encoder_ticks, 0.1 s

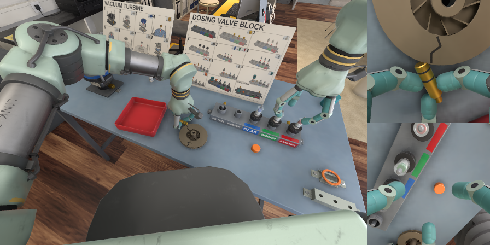R joints 116 72 -95 125 -117 125 40, 356 -350 167, 0 0 -100, -87 49 0, 60, tips 0 -39 146, 33 19 146, -33 19 146. L joints 100 4 -114 88 -101 80 -147, 481 -38 1, 0 0 -100, -92 40 0, 16, tips 0 18 132, 13 -7 132, -13 -7 132. Torso joints 301. Base. Head -6 52. Camera 100 -10 489, 61 -6 -79, -10 -99 0
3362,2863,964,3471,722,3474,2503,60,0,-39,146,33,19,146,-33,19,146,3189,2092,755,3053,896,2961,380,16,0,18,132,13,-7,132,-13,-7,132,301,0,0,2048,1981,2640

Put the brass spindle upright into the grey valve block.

3363,2864,964,3471,722,3474,2504,61,0,-38,146,33,19,146,-32,19,147,3206,2093,763,3055,908,2974,372,12,0,14,131,13,-6,131,-13,-5,131,301,0,0,2048,1983,2640
